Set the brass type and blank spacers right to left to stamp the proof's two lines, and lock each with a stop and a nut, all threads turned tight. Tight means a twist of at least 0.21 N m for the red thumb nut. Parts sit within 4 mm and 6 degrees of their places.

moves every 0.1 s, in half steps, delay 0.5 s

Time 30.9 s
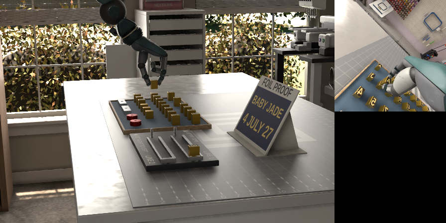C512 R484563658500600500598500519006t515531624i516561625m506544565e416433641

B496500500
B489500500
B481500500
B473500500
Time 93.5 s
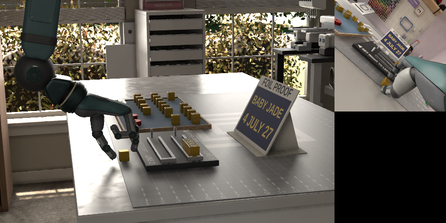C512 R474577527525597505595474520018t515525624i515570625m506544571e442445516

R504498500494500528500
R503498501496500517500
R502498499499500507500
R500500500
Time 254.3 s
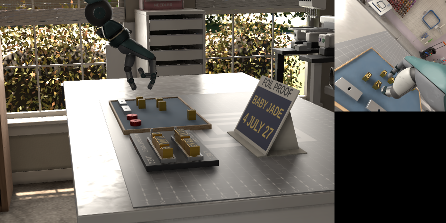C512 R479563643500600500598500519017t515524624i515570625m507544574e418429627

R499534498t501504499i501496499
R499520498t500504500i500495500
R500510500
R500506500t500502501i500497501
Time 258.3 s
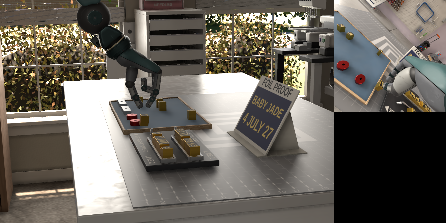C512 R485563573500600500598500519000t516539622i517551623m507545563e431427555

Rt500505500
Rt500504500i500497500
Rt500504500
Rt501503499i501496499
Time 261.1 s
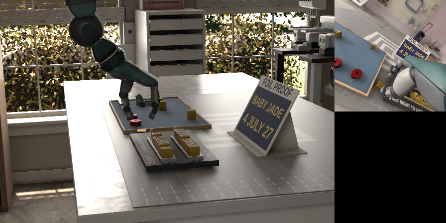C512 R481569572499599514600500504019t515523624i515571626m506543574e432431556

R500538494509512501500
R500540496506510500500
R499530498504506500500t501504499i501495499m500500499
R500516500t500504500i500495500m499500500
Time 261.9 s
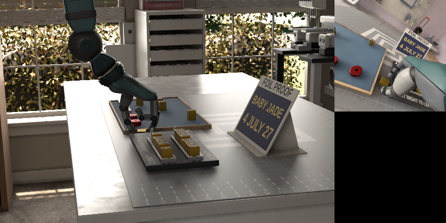C512 R481577572501598519600500496017t515524624i515570625m506543574e434440555

Rt500504500i500494500
Rt500504500i501494500
Rt500502499i501496498m500500499
Rt500506498i501493497m500500497
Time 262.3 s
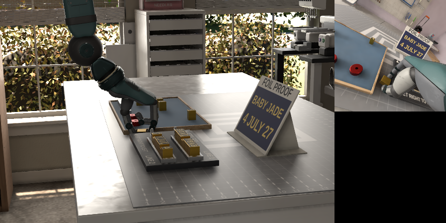C512 R481578572500598519600500496011t515528624i515565626m506543575e434441555

R500498500t501509497i501491496
R500488500t501513496i502488496m500500497
R501476502m500500497
R503462507500498500500m500500497
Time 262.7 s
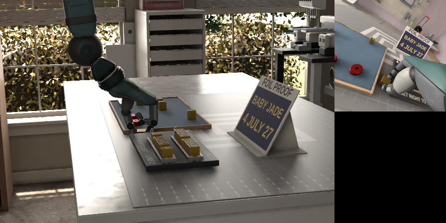C512 R481578572501598519600500496008t515530625i516561626m506543574e434441555

R508458520500496500500m500500497
R524470549500492500500m500500497
R533488571500488500500
R537498582500486500500m500500497
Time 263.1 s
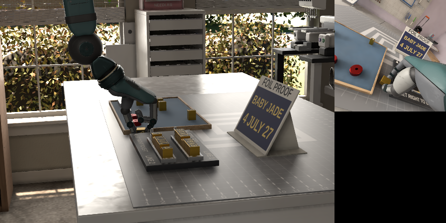C512 R481576572501598519600500496007t515531624i516560625m506544571e434439555

R532504575500488500500
R523518553500492500500m500500497
R513528532502496499500
R505524513
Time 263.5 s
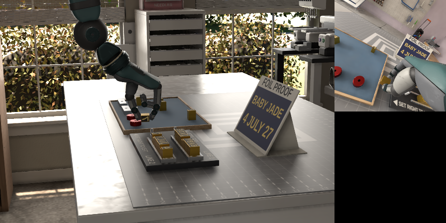C512 R486570581499598519600500502006t515531624i516561625m506544567e432435560

R501516504t502512497m500501499
R498512501
R498506501
hold
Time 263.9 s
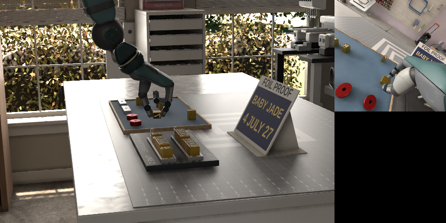C512 R491574593498598519600500508007t515531624i516561625m506544564e431441565

R500500500
hold
hold
R499502498506508500500t501510497i501490497
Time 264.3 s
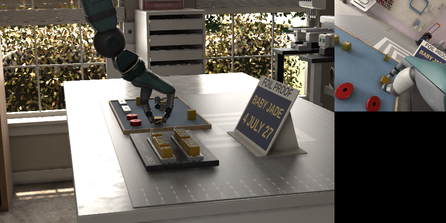C512 R491576593498598520600500508007t516531624i516561625m506545563e432444566

R499502496513518501500t501508498i501492498
R499502496517522500500t501506498i501494498
R499502496519522499500t501504499i501495499
R499502496519522499500i500495499m500500501
R499502496519520499500t501503499i500496499m500500502
R498502494520520496500m500499503
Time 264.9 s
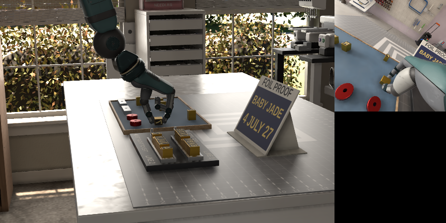C512 R491577593499597524600500502007t516531624i516561625m506545563e432444565

R496502495520520496500t500502500i500496499m500499503
R497502497520518496500i500497499m500499503
R497502497521518494500m500500503
R497502497521518494500
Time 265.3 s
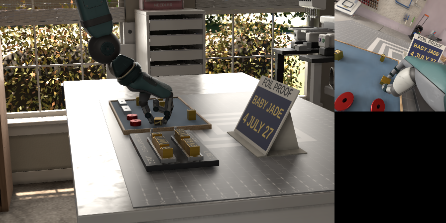C512 R491577593505593537599500486008t516530624i516562626m507545564e432446565

R499502496521516494500
R499502498513510495500m500500501
hold
hold
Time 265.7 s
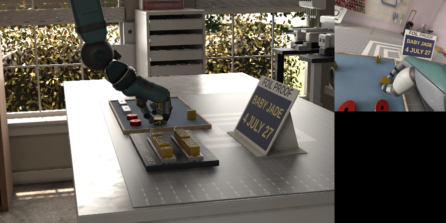C512 R491577593513587548597500474008t516529624i515561626m507543567e433449564

Rt501505499m500500501
Rt501509498i501492498m500500499
Rt501511497i502490497m500500497
hold
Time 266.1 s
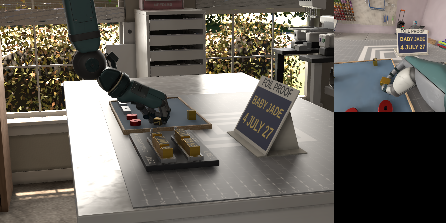C512 R491577593521580557594500465008t516530624i515561625m507543569e433451564

R500494500t501511497i502490497m500500497
R500486500498498501500m500500497
R501482502491492504500
R501484502481486506500
R503484503477480507500m500501499
R503488503475478508500
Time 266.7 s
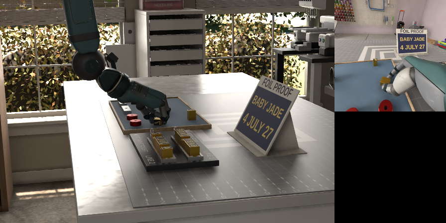C512 R491577593521580557594500465007t516531624i516561625m507544566e433451564

R504490505476478505500
R502494506478478504500
R502496506477478503500
R501498504477476503500
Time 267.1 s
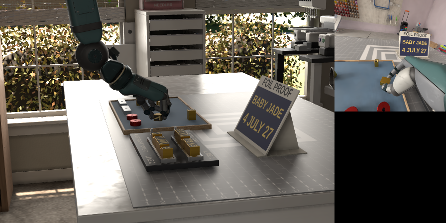C512 R491573593512588546597500476007t516531624i516561625m507544564e432445564

R501498504479476502500
R500498504480476499500
R500498504480474499500
R500498504480474499500
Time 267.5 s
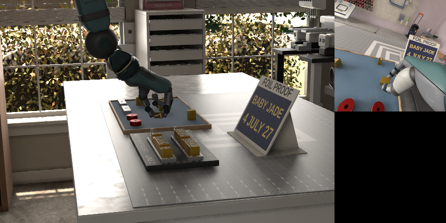C512 R491573593503594534600500490007t516531624i516561625m507545563e432442565

R500498504481474497500
R500500504483474496500
R500500504483474496500
R500500504483474494500
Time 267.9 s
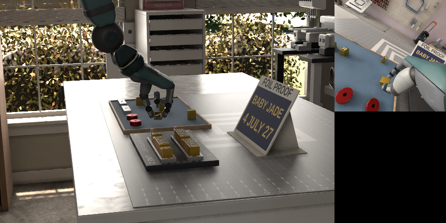C512 R491573593498598519600500509007t516531624i516561625m507545563e431440566

R499498503483474494500
R497500503483474494500
R497500503484474491500
R497500503484474491500
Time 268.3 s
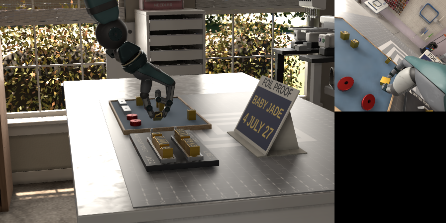C512 R491573594499600505596500528007t516531624i516561625m507545563e431440567

R497500503484474491500
R497500503485474489500
R495500504485476489500
R495500504485476489500
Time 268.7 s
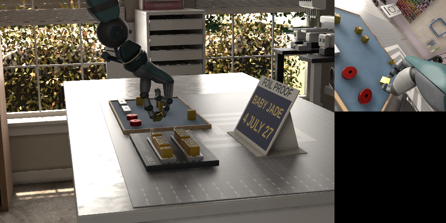C512 R491573594505599491587500548007t516531624i516561625m507545563e430440568

R497500503486476486500
R496500501485476484500
R496500501485476484500
R494502502485476484500
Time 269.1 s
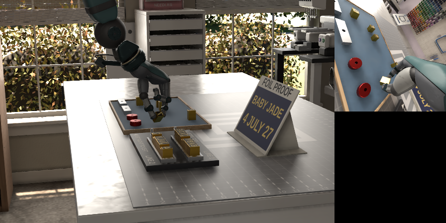C512 R491573594514597482578500562007t516531624i516561625m507545563e430440569

R494502500486478482500
R496502500488478481500
R496506500487480479500
R494510500488480481500
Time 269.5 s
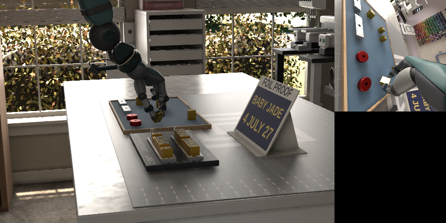C512 R491573594528593476565500576007t516531624i516561625m507545563e430440570

R496510501492488486500
R500508500497494493500
R500506500
hold
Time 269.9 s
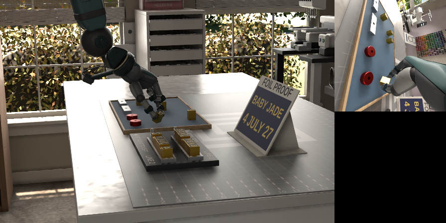C512 R490574594547584472551500586007t516531624i516561625m507545563e429443571

hold
hold
R498506501t501508498i500492498m500501499
R496510501501500502500t501507498i500494498
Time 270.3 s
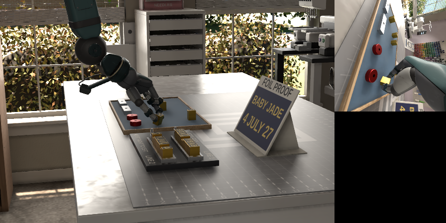C512 R490575594553580472547499588007t516531624i516561625m507545563e429445572

R496510501t501505499i500495499m500500501
R496510501i501496499m500499502
R498506501501500502500t501504499m500499503
Rm500499503
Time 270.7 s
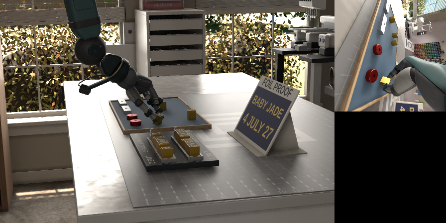C512 R490575594553580473547499588007t516531624i516561625m507545563e429446572

Rt500503499i500496499m500500503
hold
R500502500501502504500i500497499m499500502
R502500499506508510500
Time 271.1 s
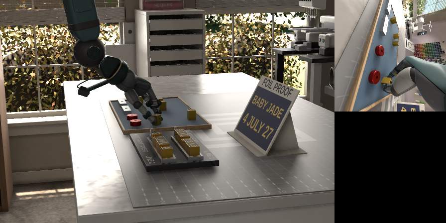C512 R489576595552581473547500588008t516530624i516561626m507544565e429446572

R504500499509516518500m500500502
R504500500513520521500t501503500
R504500500514522520500
R504500499514522518500
R504500499513522516500
